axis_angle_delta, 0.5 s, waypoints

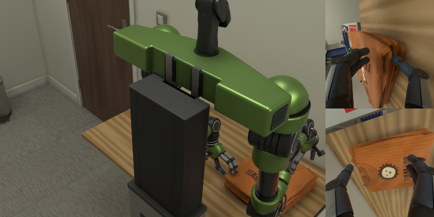R 527 -138 978, 0 1 -100, -99 17 0, 120, tips 0 -69 146, 12 68 147, -12 68 147. L 368 99 863, -5 -82 -58, 3 57 -82, 47, tips 0 34 145, 12 -31 147, -12 -30 147. Base. Camera -716 -625 2109, 56 60 -58, 73 -68 0

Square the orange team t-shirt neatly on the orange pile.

right position: 0.0 0.0 0.0; gripper: 11.9; thumb: 0.0 0.0 0.0; index: 0.0 0.0 0.0; middle: 0.0 0.0 0.0
left position: 0.0 -0.5 0.8; rotation: 0.74 -0.64 -0.22 0.2; gripper: 4.5; thumb: 0.0 -0.1 0.0; index: 0.0 0.0 0.0; middle: 0.0 -0.1 0.0
